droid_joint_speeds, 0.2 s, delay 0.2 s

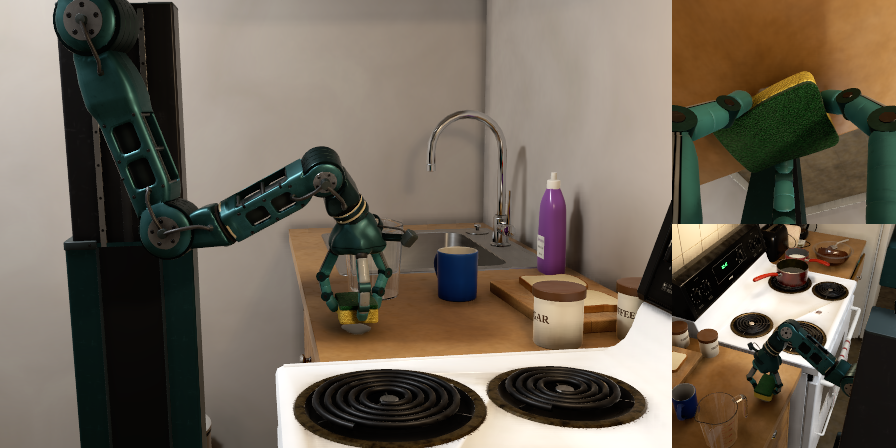R joints -79 12 106 26 -87 142, 105 404 960, 0 0 -100, 54 -84 0, 64, tips 0 -40 153, 35 20 153, -35 20 153. Torso joints 793. Camera 1298 249 1297, -98 10 -16, 10 99 -2

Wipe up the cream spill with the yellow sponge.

[-0.05, 0.00, -0.22, -0.01, 0.22, -0.06, 0.66, 0.000, 0.000, 0.000, 0.000, 0.000, 0.000, 0.000, 0.000, 0.000, 0.000]
